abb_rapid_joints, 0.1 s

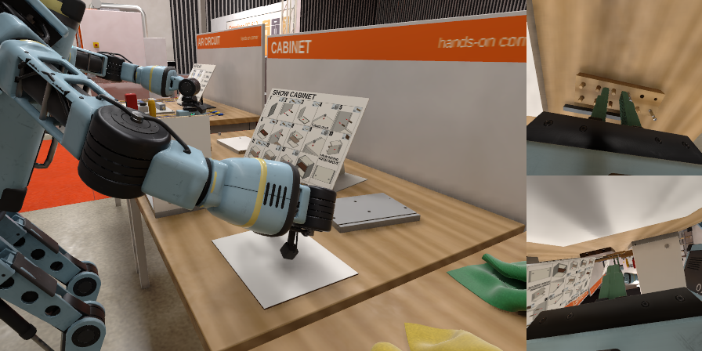R joints 64 59 -57 60 145 -84 68, 481 -373 824, 3 94 -35, -100 3 0, 0. L joints 98 51 -88 85 81 -78 -55, 544 342 816, 0 0 -100, -100 0 0, 20. Torso joints 425. Base. Camera 149 -986 1139, 45 83 -33, 88 -48 1
T_ROB_R: MoveAbsJ [64.5,58.6,-57.2,59.8,145.5,-83.7,68.4], vmax, fine, tool0;
T_ROB_R: g_MoveTo 0.0;
T_ROB_L: MoveAbsJ [98.1,50.7,-88.4,85.1,80.5,-78.0,-54.8], vmax, fine, tool0;
T_ROB_L: g_MoveTo 20.5;
Set_torso [425.4];
Set_base [0.0,0.0,0.0];

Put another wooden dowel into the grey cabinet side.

T_ROB_R: MoveAbsJ [64.4,58.7,-57.2,59.8,145.5,-83.7,68.4], vmax, fine, tool0;
T_ROB_L: MoveAbsJ [96.5,50.0,-88.6,83.6,79.6,-76.3,-55.3], vmax, fine, tool0;
Set_base [-0.2,0.2,0.0];
